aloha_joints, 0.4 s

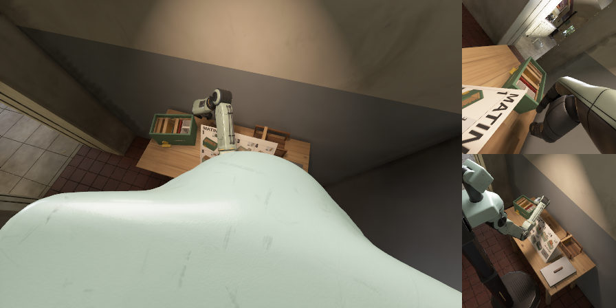R joints -20 20 92 32 -87 -73, 591 304 229, 27 4 -96, -7 100 2, 13, tips 19 34 149, 20 79 150, 8 52 90, -13 49 79. Torso joints 809. Base. Camera 87 15 966, 39 10 -91, 25 -97 0
[-0.350, 0.356, 1.613, 0.564, -1.512, -1.275, 0.11, 0.019, 0.034, 0.149, 0.020, 0.079, 0.150, 0.008, 0.052, 0.090, -0.013, 0.049, 0.079, 0.809, 0.000, 0.000, 0.000]

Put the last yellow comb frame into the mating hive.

[-0.155, 0.341, 1.634, 0.618, -1.632, -1.380, 0.11, 0.019, 0.034, 0.149, 0.020, 0.079, 0.150, 0.008, 0.052, 0.090, -0.013, 0.048, 0.079, 0.809, 0.000, 0.000, 0.000]
